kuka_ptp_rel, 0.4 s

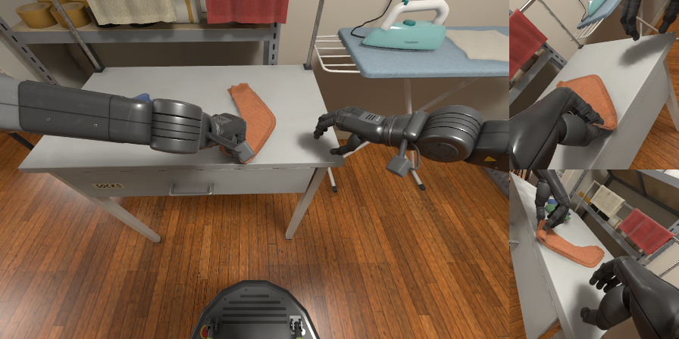R joints 127 69 -129 122 -104 14 -163, 497 -184 879, 28 27 -92, 65 65 39, 40, tips 15 19 125, 21 74 125, 4 75 125, -13 75 122, -27 77 109. L joints 118 36 -111 124 51 -56 78, 478 44 867, 11 -5 -99, -89 44 -12, 0, tips 14 -39 125, 23 -52 126, 4 -51 126, -12 -47 122, -28 -49 109. Torso joints 182. Base. Head 0 46. Camera 153 -1 1253, 57 0 -82, 0 -100 0

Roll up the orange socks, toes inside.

R: PTP_REL {A1 0.23, A2 0.08, A3 0.01, A4 0.11, A5 0.18, A6 0.14, A7 -0.11}
L: PTP_REL {A1 3.20, A2 -6.80, A3 0.12, A4 -13.10, A5 24.26, A6 -1.34, A7 -15.92}
